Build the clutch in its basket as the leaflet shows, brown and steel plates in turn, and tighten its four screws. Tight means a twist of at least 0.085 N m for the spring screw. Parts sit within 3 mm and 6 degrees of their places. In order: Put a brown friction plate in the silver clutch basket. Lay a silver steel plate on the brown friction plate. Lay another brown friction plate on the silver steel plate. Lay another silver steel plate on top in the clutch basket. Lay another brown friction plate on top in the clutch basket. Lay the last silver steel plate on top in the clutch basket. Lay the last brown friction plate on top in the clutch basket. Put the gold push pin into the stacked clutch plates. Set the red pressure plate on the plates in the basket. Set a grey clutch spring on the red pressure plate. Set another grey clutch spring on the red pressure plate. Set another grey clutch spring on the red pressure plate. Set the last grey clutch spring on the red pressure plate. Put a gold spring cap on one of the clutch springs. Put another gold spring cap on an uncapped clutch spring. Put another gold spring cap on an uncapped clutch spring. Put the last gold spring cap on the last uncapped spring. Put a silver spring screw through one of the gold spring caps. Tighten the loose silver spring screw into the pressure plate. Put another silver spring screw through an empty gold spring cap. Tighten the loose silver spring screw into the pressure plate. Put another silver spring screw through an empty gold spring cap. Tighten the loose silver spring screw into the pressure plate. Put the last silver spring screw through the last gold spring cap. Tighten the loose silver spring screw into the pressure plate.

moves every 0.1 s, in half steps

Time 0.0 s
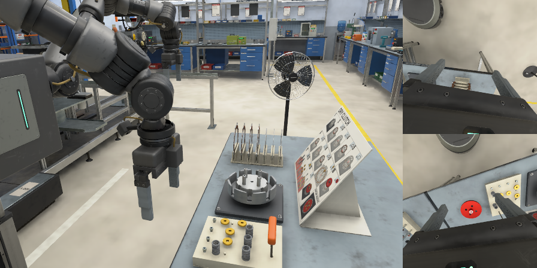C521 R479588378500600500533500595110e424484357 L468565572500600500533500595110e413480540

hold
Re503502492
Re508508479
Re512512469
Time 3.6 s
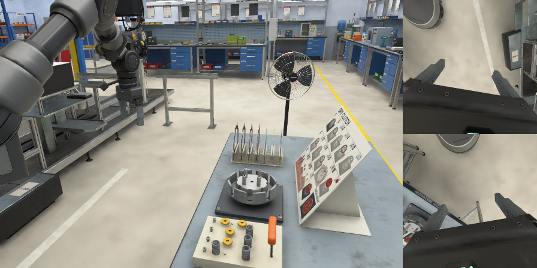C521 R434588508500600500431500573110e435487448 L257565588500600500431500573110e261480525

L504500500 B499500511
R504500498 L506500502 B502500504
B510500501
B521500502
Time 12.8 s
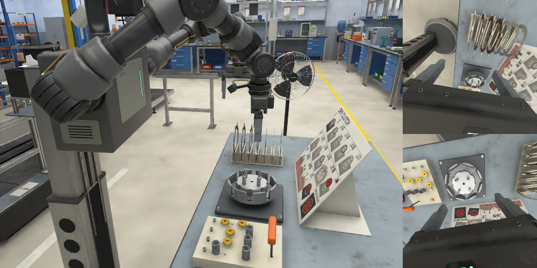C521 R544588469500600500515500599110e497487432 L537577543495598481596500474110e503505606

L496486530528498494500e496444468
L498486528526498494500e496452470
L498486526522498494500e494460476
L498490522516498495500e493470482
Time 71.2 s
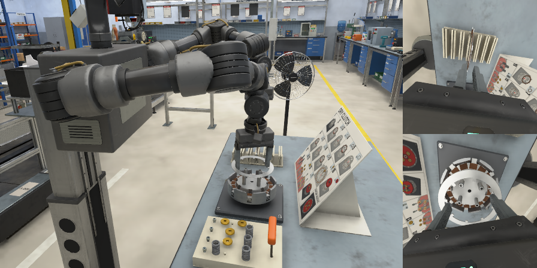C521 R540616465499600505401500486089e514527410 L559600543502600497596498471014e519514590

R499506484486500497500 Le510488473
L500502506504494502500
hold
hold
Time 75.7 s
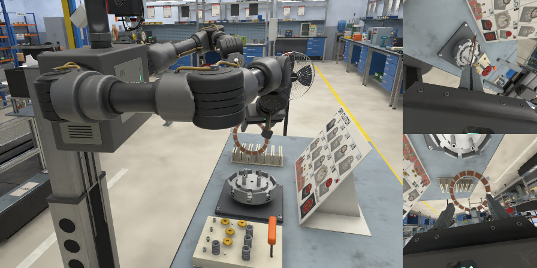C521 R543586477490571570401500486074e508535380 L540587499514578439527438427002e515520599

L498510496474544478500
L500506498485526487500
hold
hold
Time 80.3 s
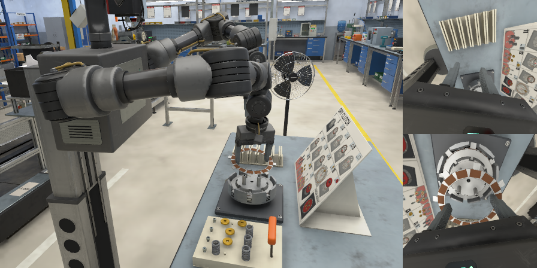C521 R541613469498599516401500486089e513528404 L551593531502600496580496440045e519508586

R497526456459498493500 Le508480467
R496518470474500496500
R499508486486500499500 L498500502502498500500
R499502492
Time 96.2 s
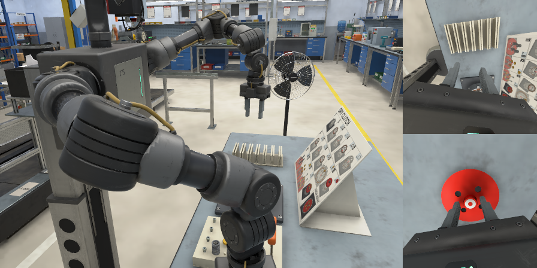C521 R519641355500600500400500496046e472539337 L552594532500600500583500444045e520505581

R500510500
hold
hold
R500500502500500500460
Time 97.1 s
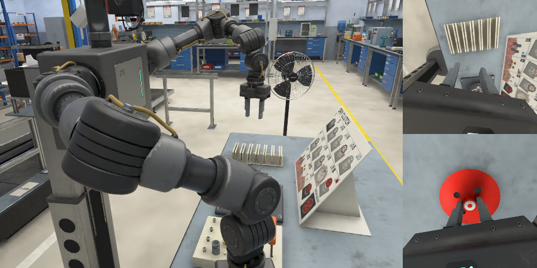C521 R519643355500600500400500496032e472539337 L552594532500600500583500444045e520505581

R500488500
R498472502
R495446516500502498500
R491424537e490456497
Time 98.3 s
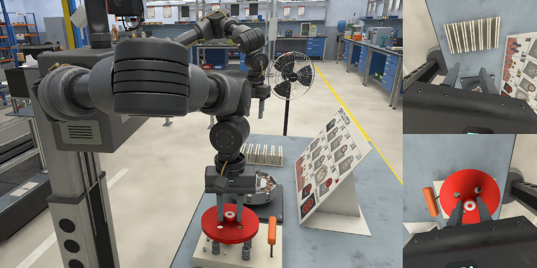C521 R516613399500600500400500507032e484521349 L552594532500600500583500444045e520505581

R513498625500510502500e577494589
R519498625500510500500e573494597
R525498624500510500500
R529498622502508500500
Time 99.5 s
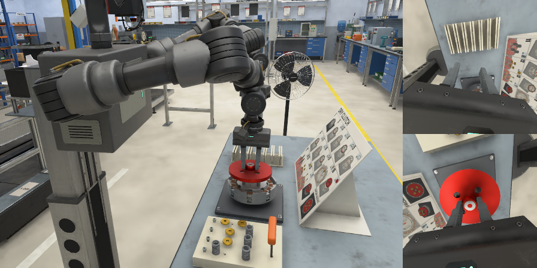C521 R539613462499600500403499524032e512520410 L552594533500600500583500444045e520505581

R518496525
R505498508500502498500
hold
R498498498
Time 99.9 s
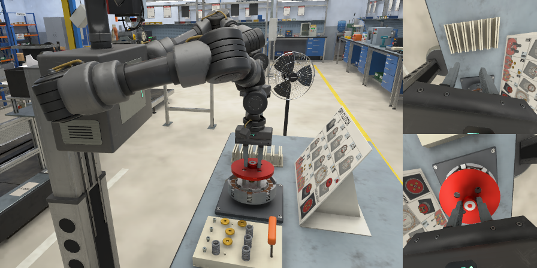C521 R540613464500600500403500525032e513521414 L552594532500600500583500444045e520505581

hold
hold
hold
hold
R500500500
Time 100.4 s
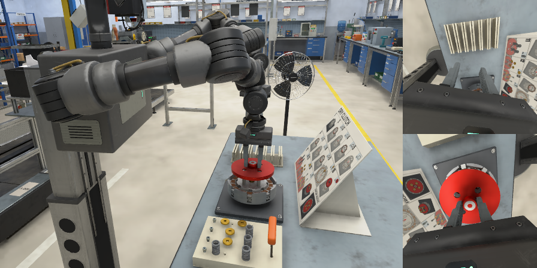C521 R540613464500600500403500525032e513521414 L552594532500600500583500444045e520505581

R500504500
R500508500
R500510500
R500510500
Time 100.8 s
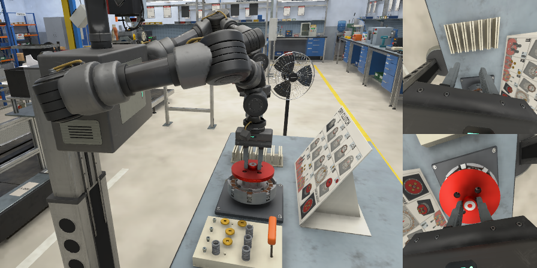C521 R540615464500600500403500525032e513522414 L552594532500600500583500444045e520505581

R498508500
R498508500
R498510500
R500510500
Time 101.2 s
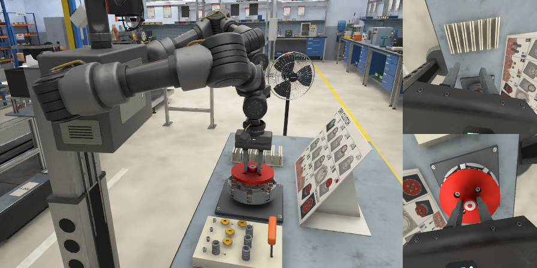C521 R540617464500600500403500525032e513523414 L552594532500600500583500444045e520505581

R500510500
R500510500
R498510498
R500510498
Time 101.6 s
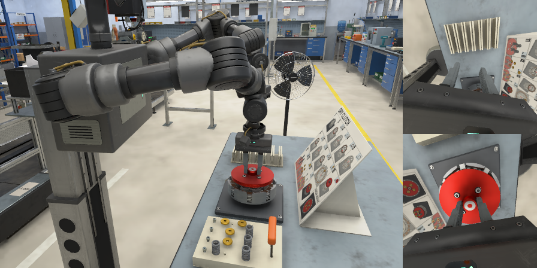C521 R540620464500600500403500525032e514525414 L552594532500600500583500444045e520505581

R500508500
R500510500
R498510500
R498510500
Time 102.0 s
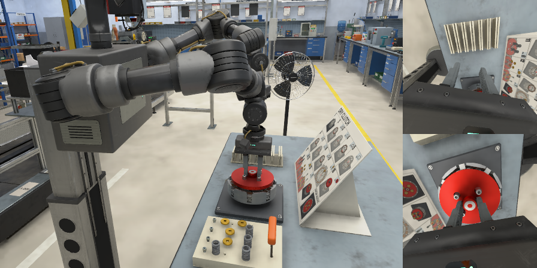C521 R540622464500600500403500525032e514527414 L552594532500600500583500444045e520505581

R500508500
R500510500
R498510500
R498510500
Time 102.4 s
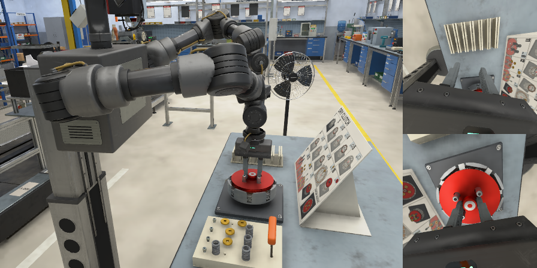C521 R540624464500600500403500525032e514528415 L552594532500600500583500444045e520505581

R500508500
hold
hold
R498498500
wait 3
R500500500500498500514
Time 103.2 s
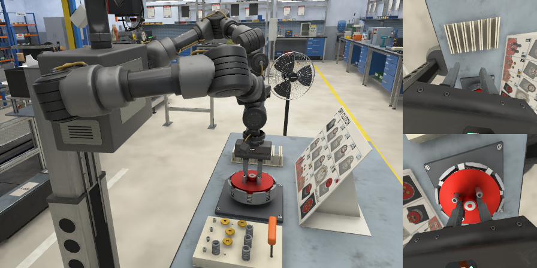C521 R540625464500600500403500525032e514529415 L552594532500600500583500444045e520505581

R500500500500498500512
R500500500500500500500
hold
hold
hold
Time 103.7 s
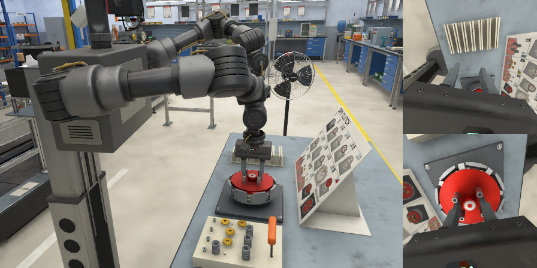C521 R540625464500600500403500525044e514529415 L552594532500600500583500444045e520505581

R500488498
R498476498
R500458500
R498450498
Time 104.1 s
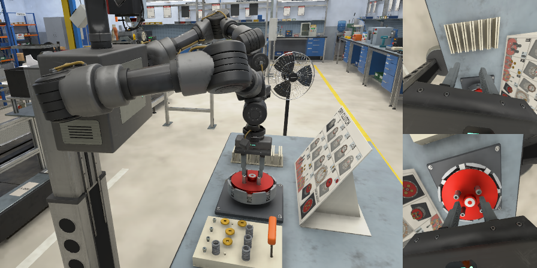C521 R540620464500600500403500525044e514527414 L552594532500600500583500444045e520505581

R497458488500498500500
R494474470500496500486e494474472
R489490439500494500500e492478444
R485498407500492500500
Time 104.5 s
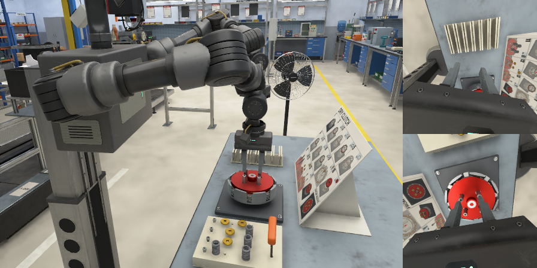C521 R539616456500600500402500522031e513522409 L552594533500600500583500444045e520505581

R481500383500490500500
R478502373500488502500
R476506369500488502500
R476514371500488500500e464500390
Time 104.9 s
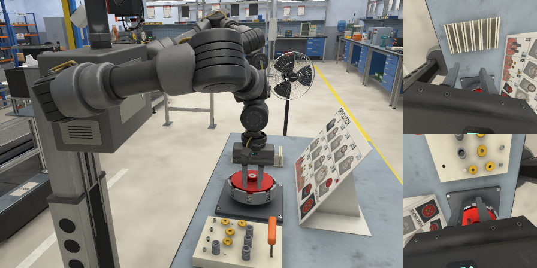C521 R535616433500600500401500515030e508520388 L552594532500600500583500444045e520505581

R477528375500488500500e460504397
R479538385500490500500
R483534411500492500500
R490522441500494500500
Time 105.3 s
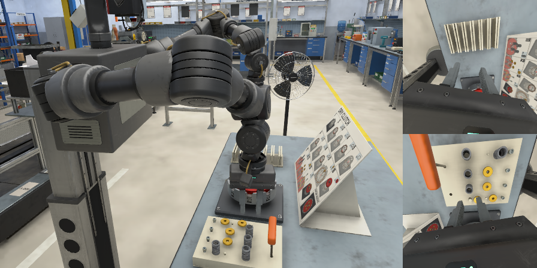C521 R531622413500600501400500508030e501522370 L552594532500600500583500444045e520505581

R494510470
hold
R500500500498500500500
hold
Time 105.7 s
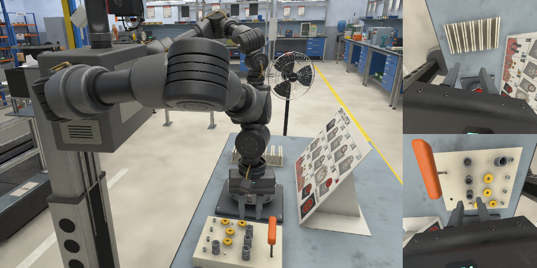C521 R530623411500600500400500507030e499523367 L552594532500600500583500444045e520505581

hold
hold
hold
R500504500
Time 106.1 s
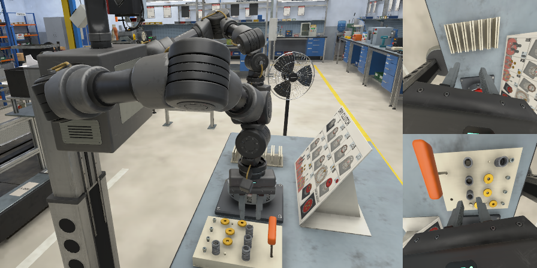C521 R530623411500600500400500508030e500523368 L552594532500600500583500444045e520505581

R500512500
R500526498
R500536498
R500542498
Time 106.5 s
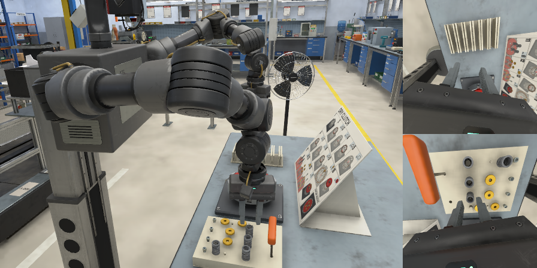C521 R530628410500600500400500507030e500526368 L552594532500600500583500444045e520505581

R500542500
R500532500
R498522500
R498510500
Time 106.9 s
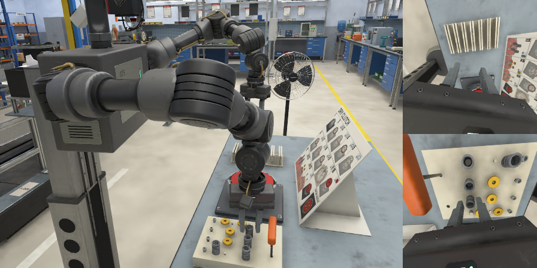C521 R531634410500600500400500508030e501531368 L552594532500600500583500444045e520505581

hold
hold
R500500500500500500470
hold
hold
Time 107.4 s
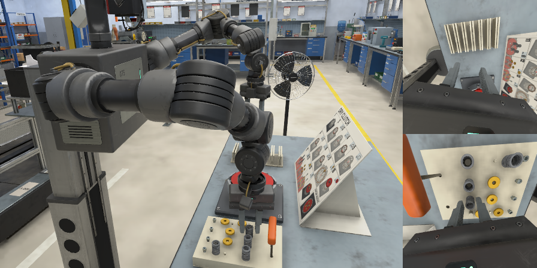C521 R530634410500600500400500508022e501532368 L552594532500600500583500444045e520505581

hold
hold
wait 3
R500488500
R500472500
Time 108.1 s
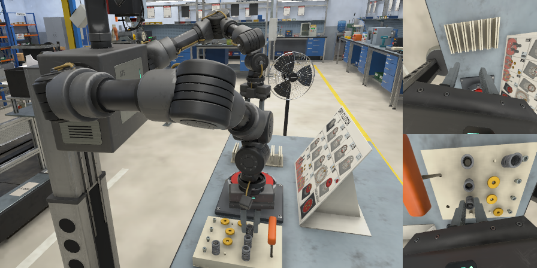C521 R531633410500600500400500508020e501531368 L552594532500600500583500444045e520505581

R503446510e496458504
R506426524e499444516
R514412547
R519412571
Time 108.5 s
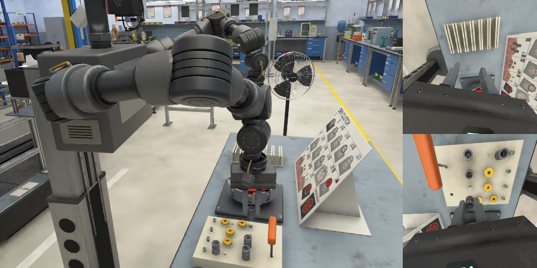C521 R532620416501600500400501508020e501522371 L551594532500600500583500444045e520505581

R527430598
R533450618
R536476630e539488615
R538490634e535496626
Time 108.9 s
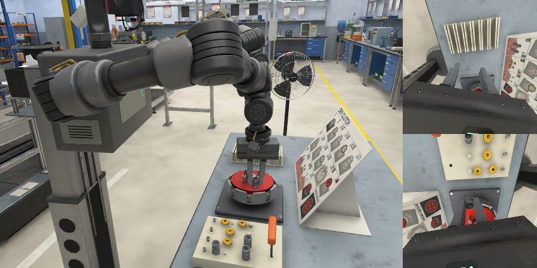C521 R538611438500600500400500508020e507517388 L552594532500600500583500444045e520505581

R538498634
R536500628
R530500612
R525502592
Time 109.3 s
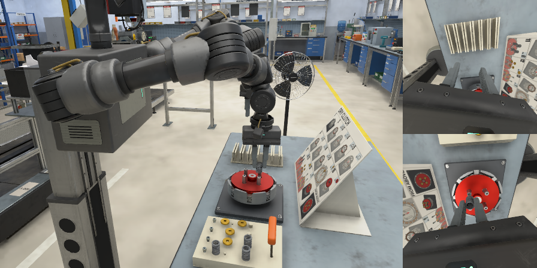C521 R545611460500600500400500508020e512519411 L552594533500600500583500444045e520505581

R519500565
R511500539
R505504518
R502508504
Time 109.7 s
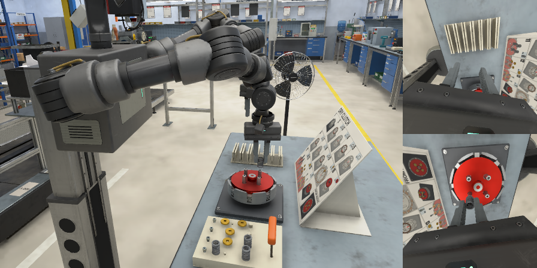C521 R547612468500600500400500508020e513520421 L552594532500600500583500444045e520505581

R500508500
R500508498
hold
hold
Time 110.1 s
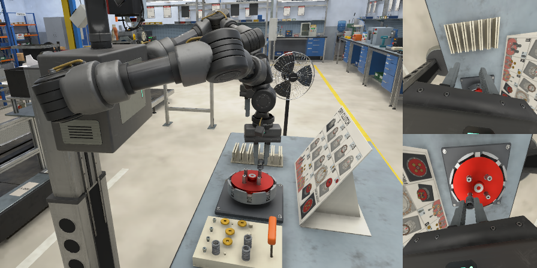C521 R547613468500600500400500508020e513522421 L552594532500600500583500444045e520505581

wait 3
R498500500
R498502502
R498506502
R500510500
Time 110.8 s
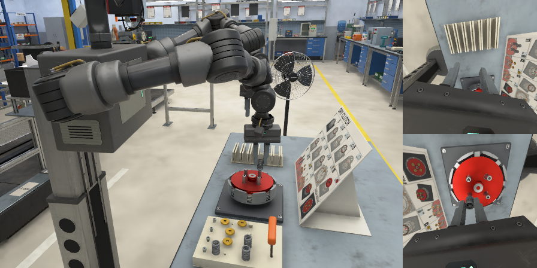C521 R547614468500600500400500508020e513522421 L552594532500600500583500444045e520505581

R500512500
R500510500
R500510500
R500510500
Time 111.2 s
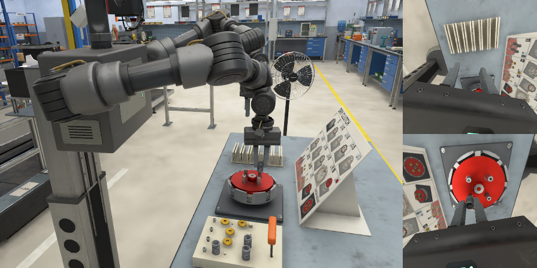C521 R547616468500600500400500508020e513523422 L552594532500600500583500444045e520505581

R500512500
R498512500
R500512498
R500512498
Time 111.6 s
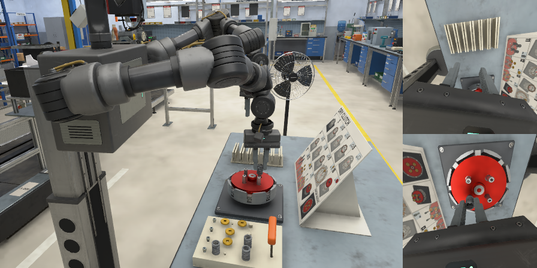C521 R547618468500600500400500508020e513525422 L552594532500600500583500444045e520505581

R500510498
R500510500
R500510500
R500512500
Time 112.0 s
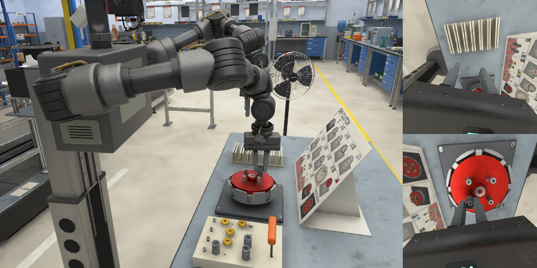C521 R547620468500600500400500508020e514526422 L552594532500600500583500444045e520505581

R498510500
hold
hold
hold
R500500500500500500514
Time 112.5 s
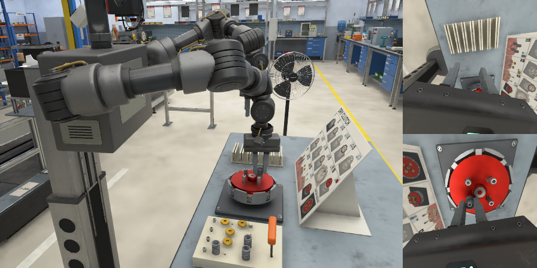C521 R547621468500600500400500508020e514527422 L552594532500600500583500444045e520505581

R500500500500500500509
hold
hold
hold
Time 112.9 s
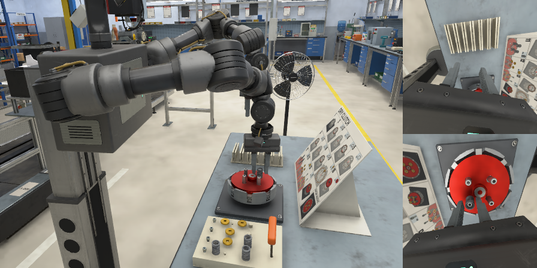C521 R547622468500600500400500507029e514527422 L552594532500600500583500444045e520505581

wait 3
R500486500
R500470498e496472496
R497450484500496500500
R489442465500490500500
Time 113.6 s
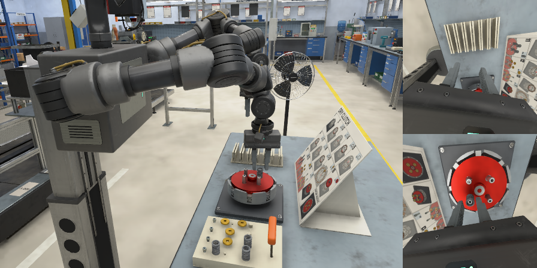C521 R547617467500600500400500507029e513523421 L552594532500600500583500444045e520505581

R481452431500480500500
R473472402500472500500
R467490378500464502500
R464498370500462502500e475476380
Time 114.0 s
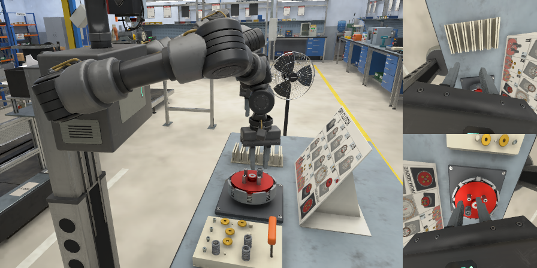C521 R542610451501600500400501490029e511516404 L552594532500600500583500444045e520505581

R464500366500460502500e467476382
R462504370500462500500e461480385
R462518370500462500500e460496389
R462534370500462500500e458508395
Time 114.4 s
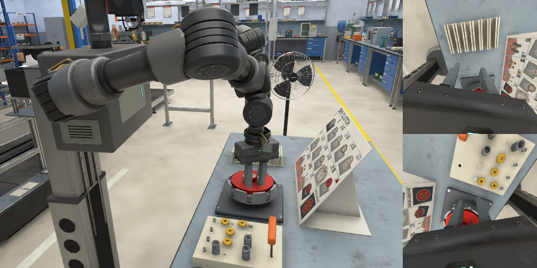C521 R535611427501600500406501466029e504513382 L552594532500600500583500444045e520505581

R464550372500462502500
R467556382500464500500e459538407
R475550408500472500500e466546424
R481534439498482500500e476538448
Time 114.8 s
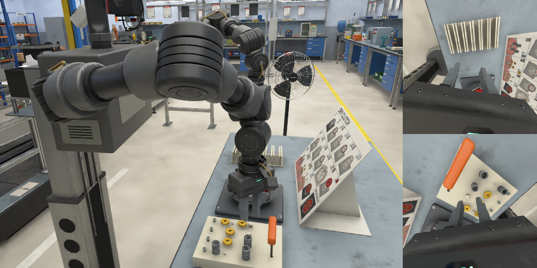C521 R529621405500600501417501445029e496519364 L552594532500600500583500444045e520505581

R492516469e488520475
R497504490498496500500e498506494
hold
R500500502500500500500
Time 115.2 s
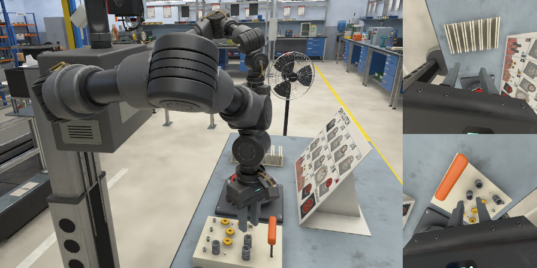C521 R528623401500600500419500441029e494521361 L552594532500600500583500444045e520505581

hold
hold
hold
hold
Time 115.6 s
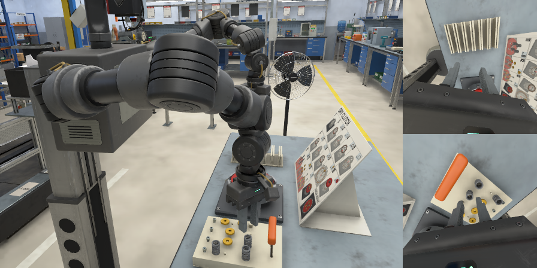C521 R528623401500600500419500442029e494521361 L552594532500600500583500444045e520505581

hold
R500506500
R500514500
R500526500
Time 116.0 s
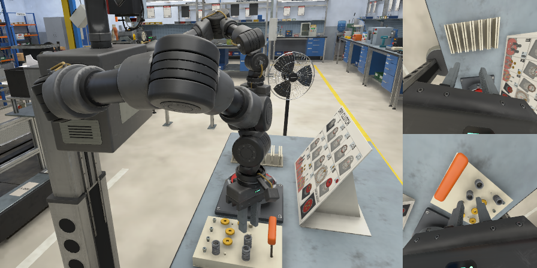C521 R528624401500600500419500442029e495522361 L552594532500600500583500444045e520505581

R500536500
R500542500
R500542500
R500532502
